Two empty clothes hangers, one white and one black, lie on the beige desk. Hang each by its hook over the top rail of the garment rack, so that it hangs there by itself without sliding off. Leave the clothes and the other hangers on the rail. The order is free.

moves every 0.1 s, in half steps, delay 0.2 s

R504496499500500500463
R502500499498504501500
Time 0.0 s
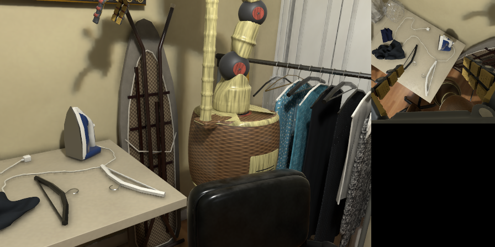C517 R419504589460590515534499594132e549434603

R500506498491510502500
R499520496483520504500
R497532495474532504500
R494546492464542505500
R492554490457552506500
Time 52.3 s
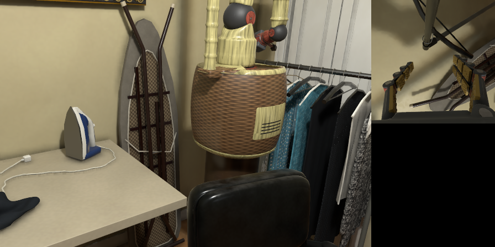C517 R570536701456539581477582448094e590405636

hold
hold
hold
hold
hold
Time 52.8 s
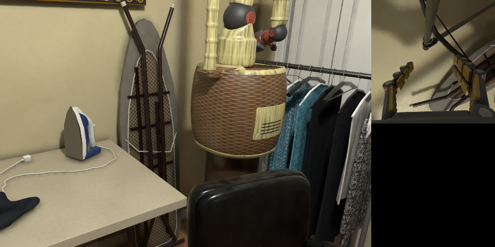C517 R570536701456539581477582448094e590405636

hold
hold
hold
hold
hold
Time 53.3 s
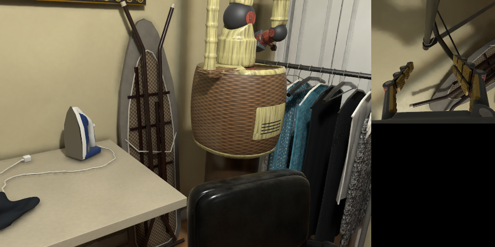C517 R570536701456539581477582448094e590405636

hold
hold
hold
hold
hold
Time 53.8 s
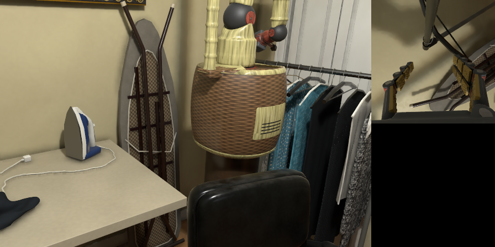C517 R570536701456539581477582448094e590405636

hold
hold
hold
hold
hold
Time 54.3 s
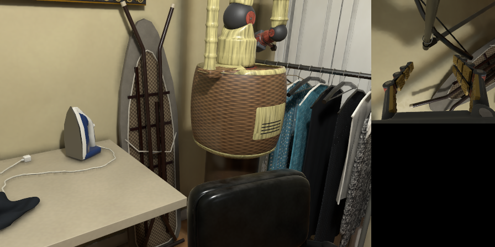C517 R570536701456539581477582448094e590405636

hold
hold
hold
hold
hold
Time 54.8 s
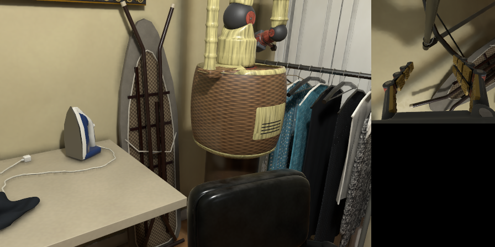C517 R570536701456539581477582448094e590405636

hold
hold
hold
hold
hold
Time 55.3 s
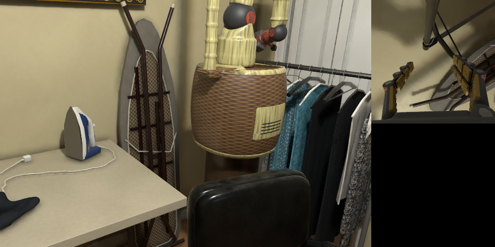C517 R570536701456539581477582448094e590405636

hold
hold
hold
hold
hold
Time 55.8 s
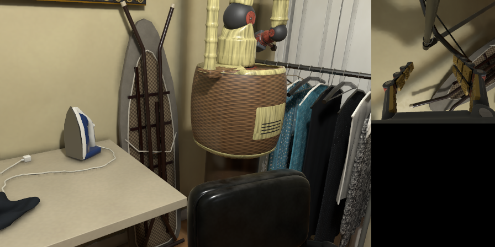C517 R570536701456539581477582448094e590405636

hold
hold
hold
hold
hold
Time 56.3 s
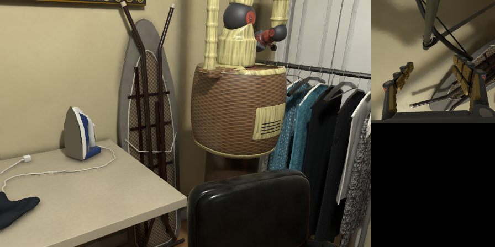C517 R570536701456539581477582448094e590405636

hold
hold
hold
hold
hold
